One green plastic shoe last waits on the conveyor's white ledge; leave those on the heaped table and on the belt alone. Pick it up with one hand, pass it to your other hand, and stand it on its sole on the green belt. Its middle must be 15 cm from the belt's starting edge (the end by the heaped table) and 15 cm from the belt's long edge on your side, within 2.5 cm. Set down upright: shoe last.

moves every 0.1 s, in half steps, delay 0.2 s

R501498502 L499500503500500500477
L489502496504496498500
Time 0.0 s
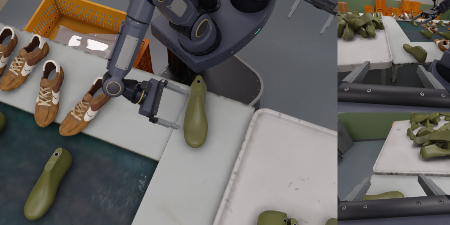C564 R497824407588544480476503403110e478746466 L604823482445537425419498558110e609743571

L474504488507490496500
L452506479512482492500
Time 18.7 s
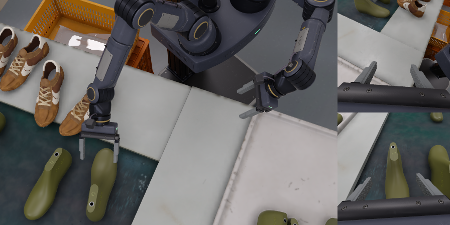C564 R426858379489567426401500514101e466756456 L544830413435576500500500600079e610800484

hold
hold
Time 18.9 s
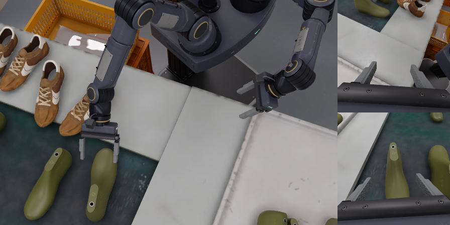C564 R426858379489567426401500514101e466756456 L544830413435576500500500600079e610800484

hold
hold
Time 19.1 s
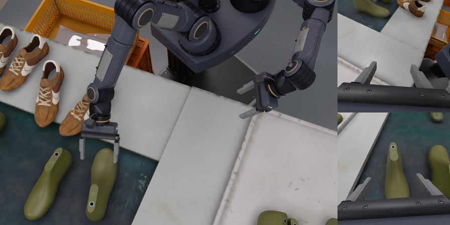C564 R426858379489567426401500514101e466756456 L544830413435576500500500600079e610800484

hold
hold
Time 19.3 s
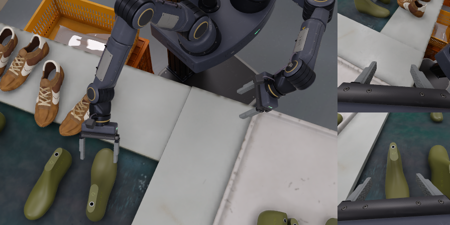C564 R426858379489567426401500514101e466756456 L544830413435576500500500600079e610800484

hold
hold
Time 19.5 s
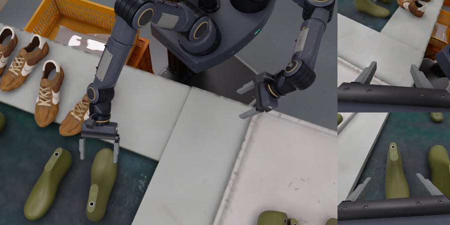C564 R426858379489567426401500514101e466756456 L544830413435576500500500600079e610800484

done
